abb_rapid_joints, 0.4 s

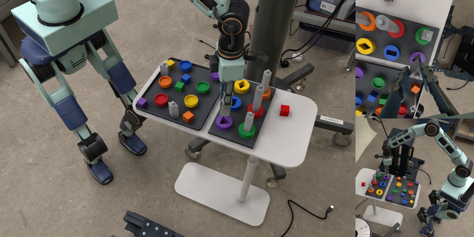R joints -4 52 20 83 -21 49 -17, 583 171 827, 0 0 -100, 74 -67 0, 26. Torso joints 342. Base. Camera 933 -329 1519, -46 40 -79, 71 70 -6
MoveAbsJ [-3.9,52.2,20.5,82.6,-21.3,49.0,-17.0], vmax, fine, tool0;
g_MoveTo 26.2;
Set_torso [342.4];
Set_base [0.0,0.0,0.0];

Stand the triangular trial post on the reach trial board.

MoveAbsJ [-3.8,53.3,20.2,81.8,-21.8,48.3,-17.6], vmax, fine, tool0;
g_MoveTo 0.2;
Set_base [-0.1,-0.1,0.0];
